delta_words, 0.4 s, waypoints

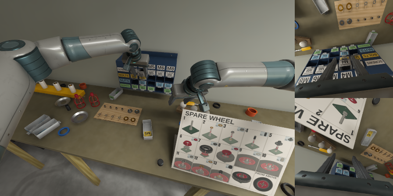R 154 398 439, -6 87 49, -99 0 -12, 68. L -41 354 637, 11 86 49, -98 0 22, 60. Base. Head -5 40. Camera 618, 0 65 76, 100 0 0

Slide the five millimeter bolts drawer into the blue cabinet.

R left 5 away 2 cw 1 L right 20 down 1 away 17 tipaway 0 B500500500
